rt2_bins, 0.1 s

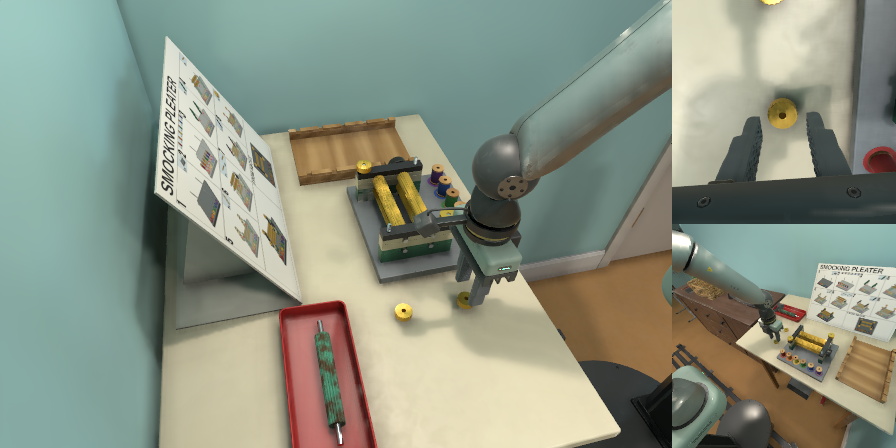R 476 -105 44, 0 0 -100, 0 -100 0, 35. Camera 761 275 612, -15 -69 -71, -98 22 -1

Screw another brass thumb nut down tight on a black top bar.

0 128 128 122 128 128 128 173
